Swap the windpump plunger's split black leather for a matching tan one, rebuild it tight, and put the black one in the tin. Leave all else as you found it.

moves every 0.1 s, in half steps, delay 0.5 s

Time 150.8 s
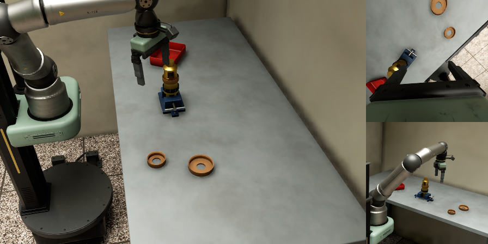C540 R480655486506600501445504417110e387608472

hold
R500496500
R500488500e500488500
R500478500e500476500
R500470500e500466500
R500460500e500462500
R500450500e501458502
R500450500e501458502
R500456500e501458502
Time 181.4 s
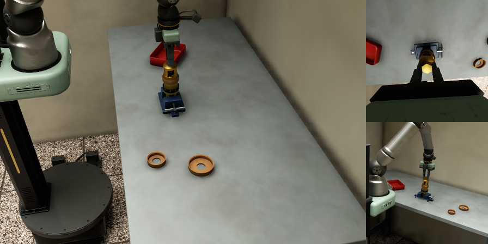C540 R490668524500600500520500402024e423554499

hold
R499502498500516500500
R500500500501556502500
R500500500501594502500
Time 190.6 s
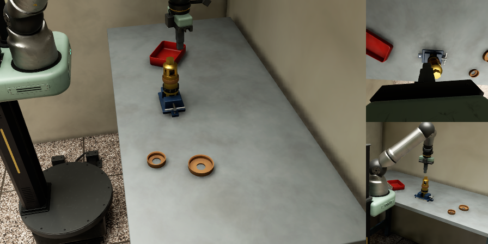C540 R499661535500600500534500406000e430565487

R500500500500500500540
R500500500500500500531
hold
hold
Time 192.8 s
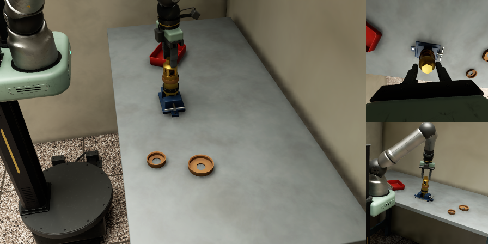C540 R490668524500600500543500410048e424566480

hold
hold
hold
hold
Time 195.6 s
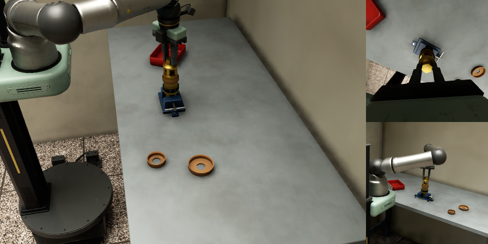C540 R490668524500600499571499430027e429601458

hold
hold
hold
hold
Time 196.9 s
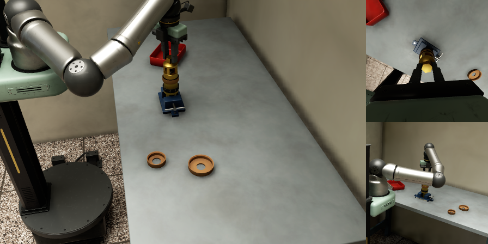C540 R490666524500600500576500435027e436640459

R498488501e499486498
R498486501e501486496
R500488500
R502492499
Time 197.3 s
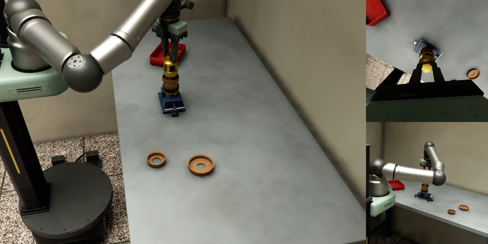C540 R490663524500600500576500435027e436636458

R500496500
hold
hold
hold
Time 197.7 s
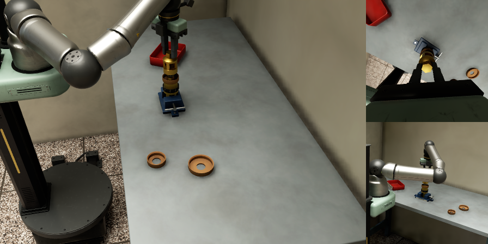C540 R490661524500600500576500435027e436632458

R500498500
hold
R500500500
hold
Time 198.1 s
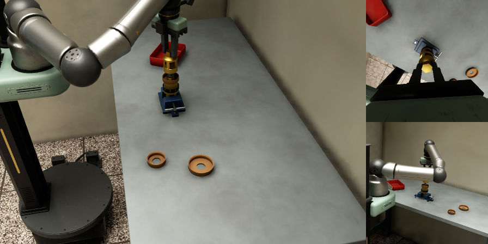C540 R490660524500600500576500435027e436631458

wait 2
R504482507500504500500
R514472517500510500500e509438510
R529486539500520500500e517410520
R542508556500530500500e531414539
R548524561500534500500e539452545
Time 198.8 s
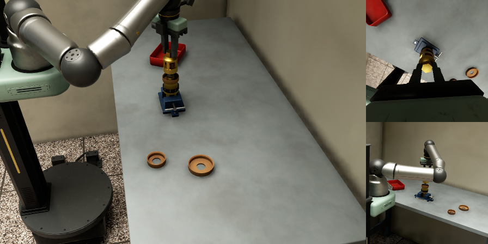C540 R490660524500600500576500435027e436632458

R544532555499536498500
R539538551500538500500
R535544546500536500500
R531552539500536500500e531526532
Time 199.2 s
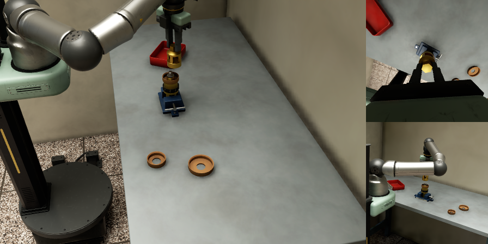C540 R495658530500600500568500427027e438621460

R527560533500536500500e528536529
R521574527500536500500e522536525
R515580521499534498500e516538518
R507574510499526498500e509538510
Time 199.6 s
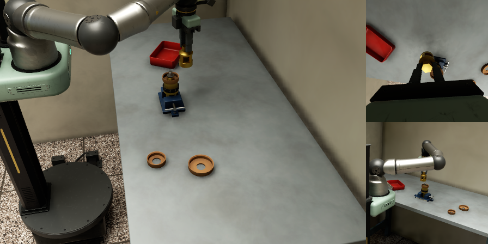C540 R505667543499600500542500409027e449616472

R504560505500516500500
R500538500
R500518500
R500504500
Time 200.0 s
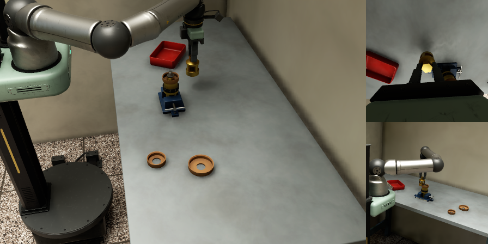C540 R509681549499600500519500402027e454622477

R500500500
hold
hold
hold
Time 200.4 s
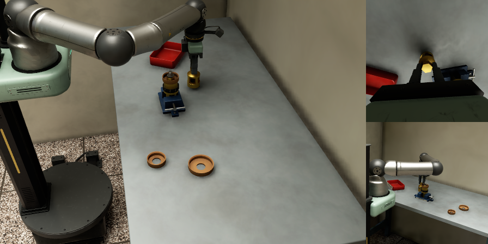C540 R510693550500600500509500400027e455629479

R498500501
R498504501
R499508498
R499508498
R500498500
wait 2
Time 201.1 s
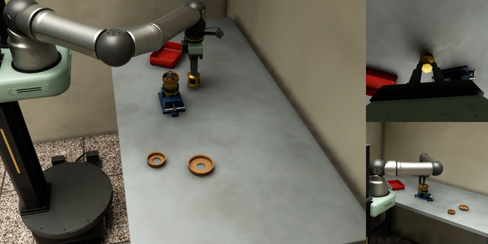C540 R510694550500600500509500400027e455629479

hold
hold
hold
R500500500500500500521
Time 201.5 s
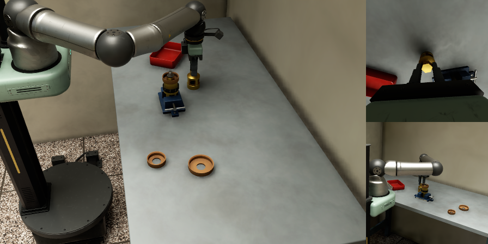C540 R510695550500600500509500400027e455629479

hold
hold
hold
hold
hold
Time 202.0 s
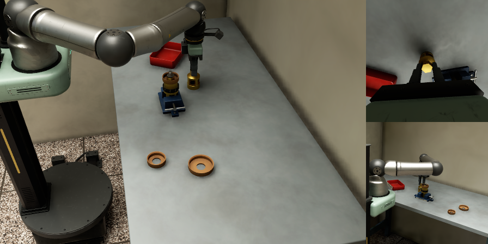C540 R510695550500600500509500400028e455629479

Re497482499
Re499444504
Re500410513
R500498500e501404523
Re500384534
Re497400539
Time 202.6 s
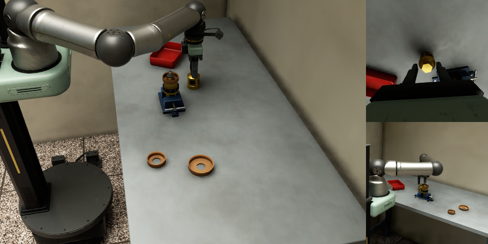C540 R510695550500600500509500400048e455629479

Re496418541
Re497428545
Re496432547
Re495436552
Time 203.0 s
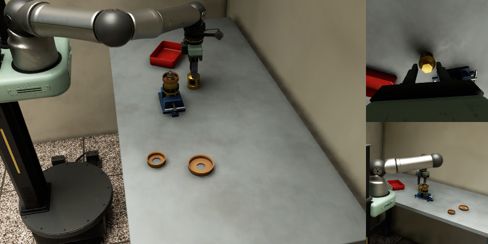C540 R510695550500600499509499400048e455616481

R498500501e494442556
Re494450556
Re494456556
R502498499e495466545
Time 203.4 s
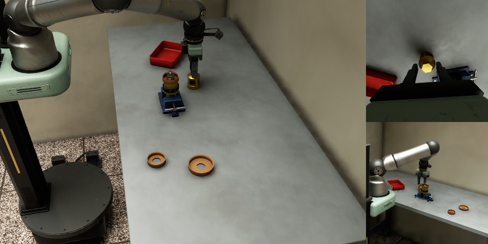C540 R510695550500600500509500400048e455596491

Re496484522
hold
hold
hold
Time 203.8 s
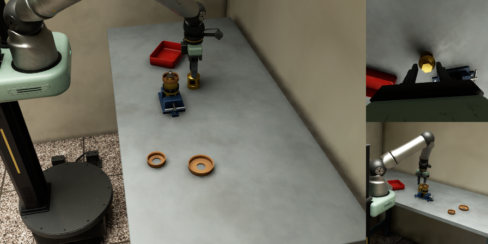C540 R510695550500600500509500400048e454584503

R500482500500502500500
R499464498499504498500
R493450492499512490500
R489446485497524482500
R483452480495530478500
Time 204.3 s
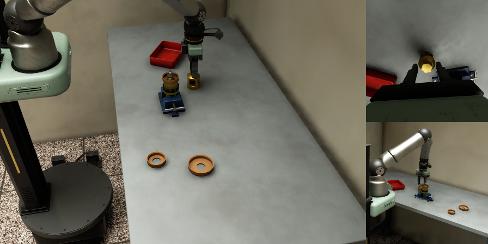C540 R510695550500600500509500400048e453579509

R480464477495528478522
R477474474494526479500
R477478474491526478500
R478480475491524478500
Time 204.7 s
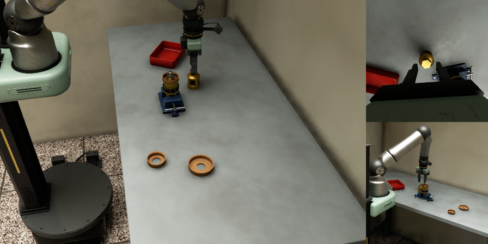C540 R510688549503600499505499400048e449574509

R477480474491520478500
R477482474493516477500
R477484474493514477500
R477486474492512480500
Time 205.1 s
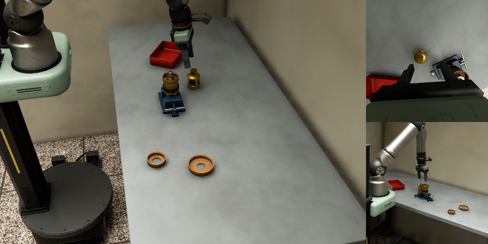C540 R506679544519598493483496402070e438560515

R477486474492510480500
R475486472493508477500
R472488471493506477500
R470492470493502477500
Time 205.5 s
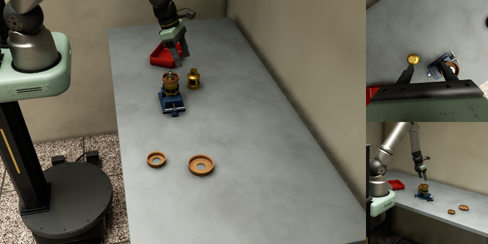C540 R501675538534592483467495406070e428551526

R471500467494500479500
R478512475497500482500
R485522486498500486500
R494520494499500490500
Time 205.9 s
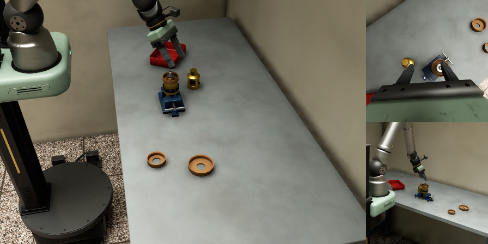C540 R495672532547584475459496409070e421546533

R497512499
R500506500499500498500
hold
hold
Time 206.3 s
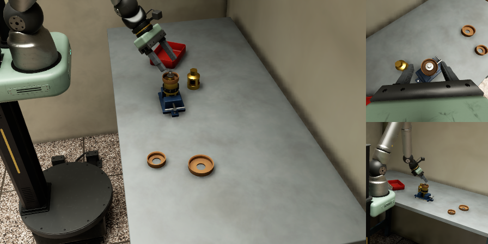C540 R489672526560575471458499409070e420545531

hold
hold
hold
hold
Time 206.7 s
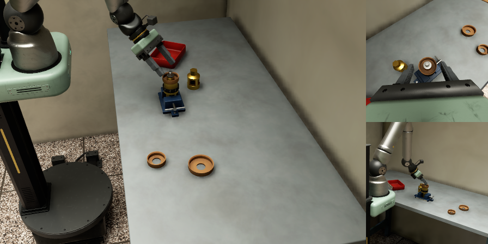C540 R488675525563572471458500409070e424548529

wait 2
R511510495500500500497
R522518489500500500496
R518530490
R507536496
R504528499
R502516499
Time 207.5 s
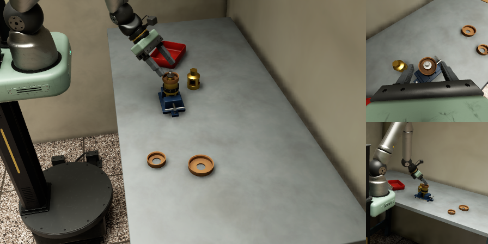C540 R488675525563572471458500409070e424548530

hold
hold
hold
R500502500500500500497
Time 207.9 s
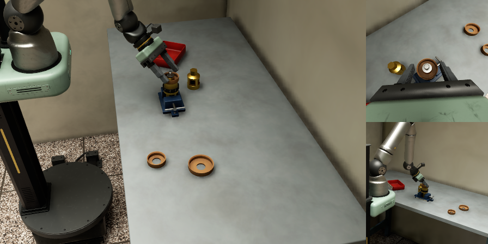C540 R492682523563572471458500409066e431552527

R500502500
hold
R498498501500500500497
hold
R500500500500500500497
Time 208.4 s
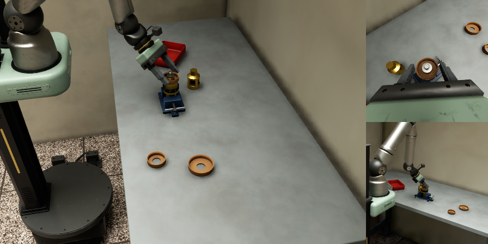C540 R492683523563572471458500409066e433554527

hold
R500500500500500500497
R500500500
hold
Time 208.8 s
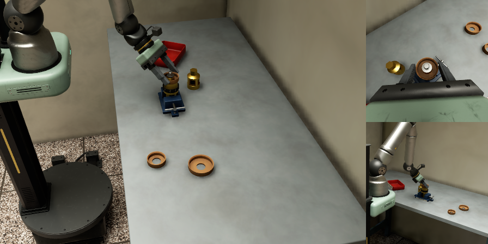C540 R492683523563572471458500409060e433554527

hold
hold
R500484500
R500468500
R498452501
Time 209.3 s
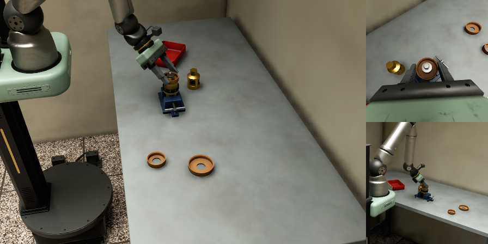C540 R492683523563572471458500409055e433554527

R499444496
R496444480500504500500
R491454463500508500500
R486496440500514500500
R480542422500516500500
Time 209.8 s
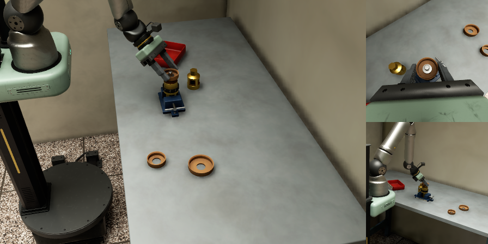C540 R492679523563572471458500409055e430552528

R481568418500518500500
R479572419500520500500
R478574421500522500500
R478576421500520500500
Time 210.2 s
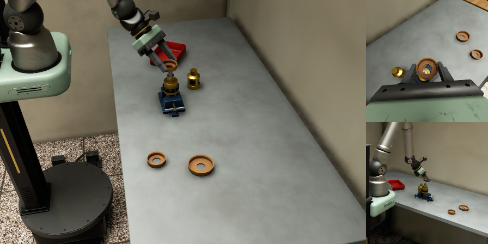C540 R490668518562572468454500411055e417544529

R478578423500518500500
R482578428500516500500
R486572448498512501500
R491562469498508501500
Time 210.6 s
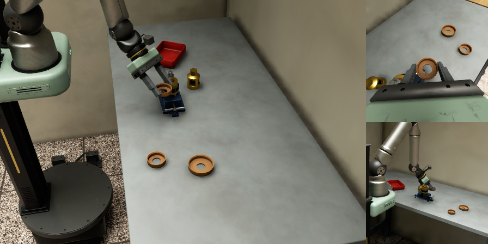C540 R486683499557572460442500419055e428551520

R496542489500504500500
R499522496
R498508501
hold
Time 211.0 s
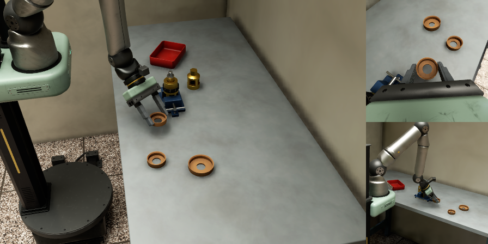C540 R481700483551572453432500427055e442566507

hold
R500500500500500500513
hold
hold
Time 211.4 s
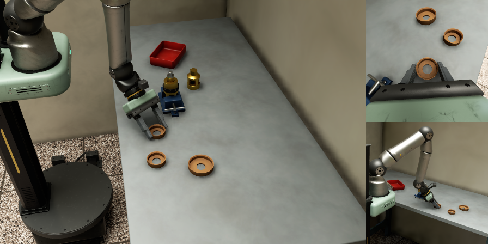C540 R480708481550572451430500429055e448575502

hold
hold
hold
R500482500
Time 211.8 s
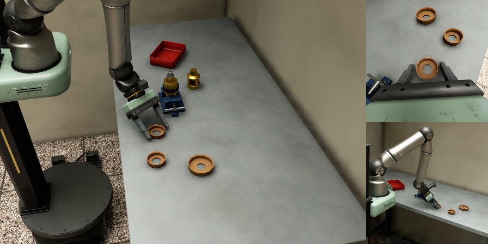C540 R480708481550572451430500429068e448576502

R501460502
R504434511500496500500
R508416525500490500500
R511412543500486500500
R516420560500486500492
R521430573500484500500
R523438581500482500500
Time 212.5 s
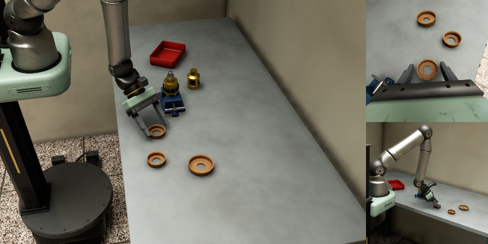C540 R480704481550572451430500429068e445571503

R522442583500482500500
R523448587500482500500
R523464589500482500500
R524488585500484500500
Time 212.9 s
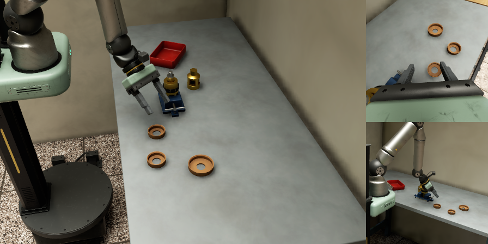C540 R483685490554572456437500423060e432555513

R519532563500488500500
R512570540499490498500
R506576519499492498500
R500560506
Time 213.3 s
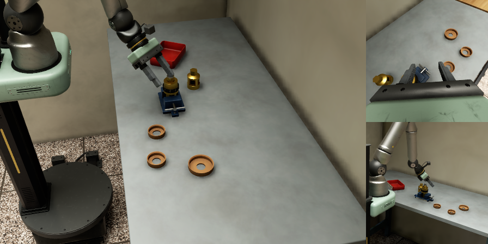C540 R488672508559572464448500415060e420546525

R498538501502498499500
R500522500
hold
hold
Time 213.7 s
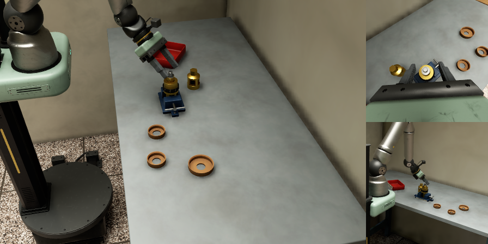C540 R492678522563571469457500410060e428550529

hold
R499500498500500500460
R499500498500500500460
R500500500500500500460
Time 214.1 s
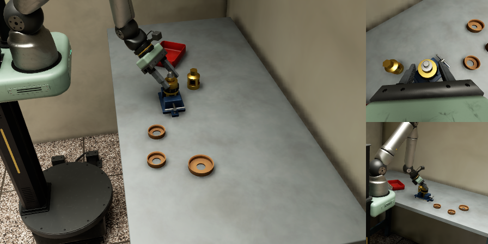C540 R492688523564571471458500409060e438558527

R500500500500500500490
R500500500500500500490
R500500500500500500490
hold
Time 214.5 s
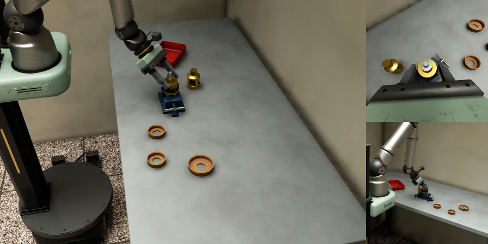C540 R492688523564571471459500409048e438558527

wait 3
R500486500
R500468500
R500456500
R500454500
R500454500
R499452503
R500444508500498500500
